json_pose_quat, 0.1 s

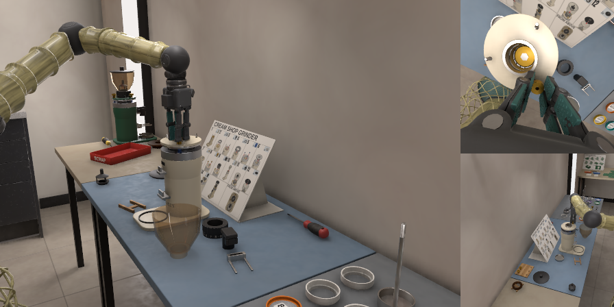R 489 -593 300, 0 0 -100, -31 -95 0, 21. Base. Camera -569 -1347 594, 85 46 -27, 47 -88 -1
{"arm": {"position": [0.489, -0.593, 0.300], "rotation": [0.000, 0.987, -0.159, 0.000], "gripper": 0.021}, "base": [0.000, 0.000, 0.000]}

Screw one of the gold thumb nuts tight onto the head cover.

{"arm": {"position": [0.490, -0.591, 0.300], "rotation": [0.000, 0.983, -0.181, -0.001], "gripper": 0.000}}
